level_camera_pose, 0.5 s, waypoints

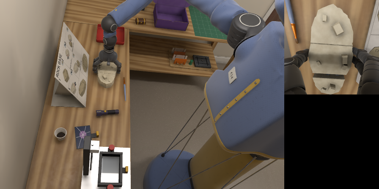R 2 1254 1100, 0 100 1, -100 0 -3, 125, tips 0 -77 176, 15 68 178, -15 72 178. Base. Camera 1290, 15 79 59, 98 -18 0
R500813525500600501400500497125t500500500i500500500m500500500 B500500500

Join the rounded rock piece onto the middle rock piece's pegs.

R500813525500600501400500497144t500493500i500514500m500511500
